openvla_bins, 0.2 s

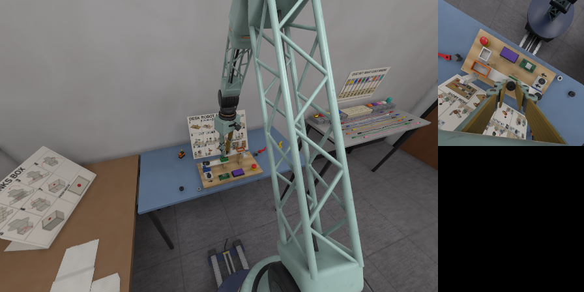R 43 27 966, 0 75 66, -76 43 -49, 26. Base. Camera 826, 0 -75 -66

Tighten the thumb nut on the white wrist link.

128 128 128 128 174 169 0 128 128 128
